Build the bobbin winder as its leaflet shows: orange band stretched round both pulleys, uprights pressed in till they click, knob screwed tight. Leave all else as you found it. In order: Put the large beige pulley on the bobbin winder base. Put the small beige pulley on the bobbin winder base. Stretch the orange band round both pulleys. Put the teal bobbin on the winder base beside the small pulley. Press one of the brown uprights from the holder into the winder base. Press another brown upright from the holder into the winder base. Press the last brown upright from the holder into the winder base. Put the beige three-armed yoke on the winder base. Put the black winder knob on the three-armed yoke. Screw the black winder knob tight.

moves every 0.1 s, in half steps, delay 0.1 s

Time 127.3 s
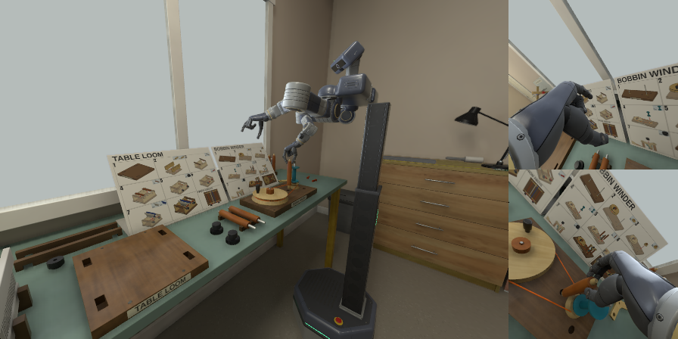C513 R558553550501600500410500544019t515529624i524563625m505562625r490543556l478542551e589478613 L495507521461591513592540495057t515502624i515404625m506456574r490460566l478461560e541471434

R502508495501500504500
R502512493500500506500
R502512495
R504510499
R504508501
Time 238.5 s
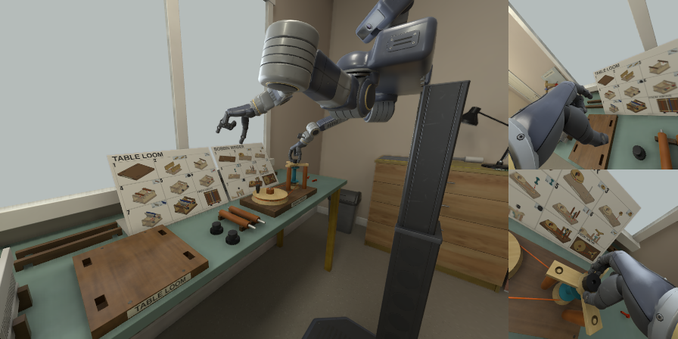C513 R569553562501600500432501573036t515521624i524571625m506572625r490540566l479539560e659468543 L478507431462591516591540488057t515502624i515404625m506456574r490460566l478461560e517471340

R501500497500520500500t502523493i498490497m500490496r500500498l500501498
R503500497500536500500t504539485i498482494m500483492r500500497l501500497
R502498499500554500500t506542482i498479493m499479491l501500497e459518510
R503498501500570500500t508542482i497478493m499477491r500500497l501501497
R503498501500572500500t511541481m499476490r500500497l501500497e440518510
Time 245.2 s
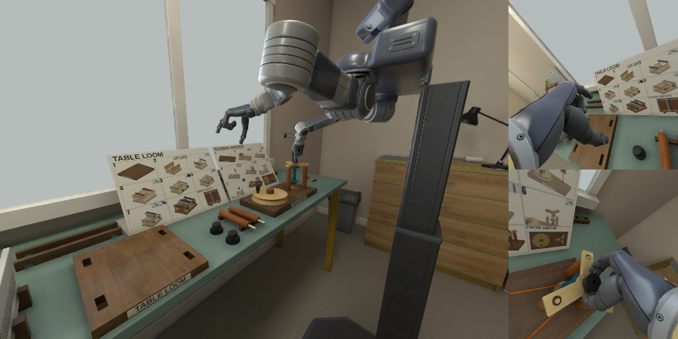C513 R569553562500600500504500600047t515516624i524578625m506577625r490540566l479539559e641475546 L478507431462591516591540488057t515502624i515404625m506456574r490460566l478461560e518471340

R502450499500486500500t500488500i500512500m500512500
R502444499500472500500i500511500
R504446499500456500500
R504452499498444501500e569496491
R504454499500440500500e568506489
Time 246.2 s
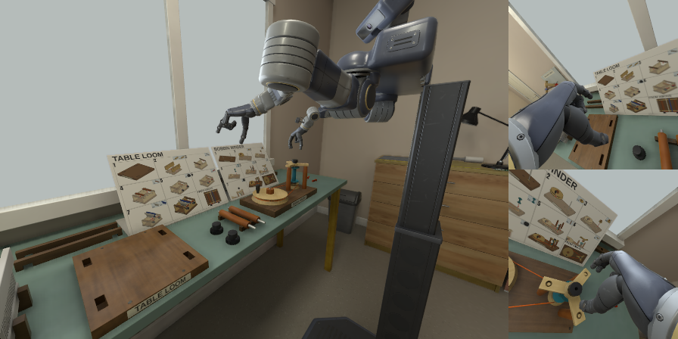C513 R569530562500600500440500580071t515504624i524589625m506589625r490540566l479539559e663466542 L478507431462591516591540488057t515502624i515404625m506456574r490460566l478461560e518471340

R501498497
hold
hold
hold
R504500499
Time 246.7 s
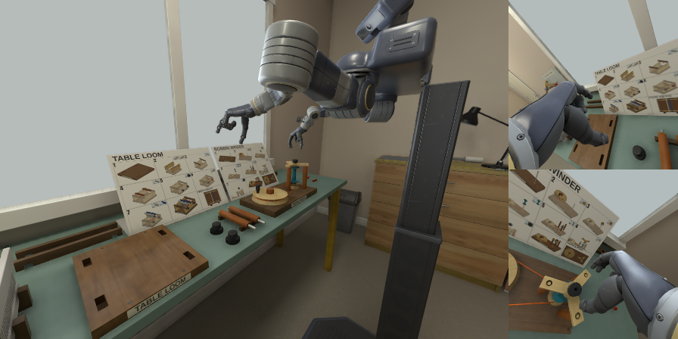C513 R568529562500600500439500579071t515504624i524589625m506589625r490540566l479539559e663465541 L478507431462591516591540488057t515502624i515404625m506456574r490460566l478461560e518471340

hold
hold
hold
hold
hold
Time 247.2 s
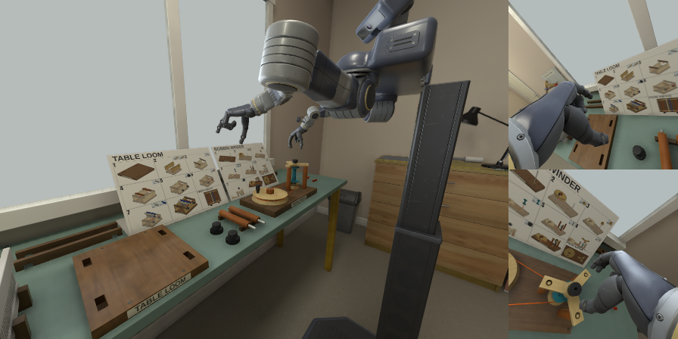C513 R569529562500600500439500579071t515504624i524589625m506589625r490540566l479539559e664465541 L478507431462591516591540488057t515502624i515404625m506456574r490460566l478461560e518471340

done
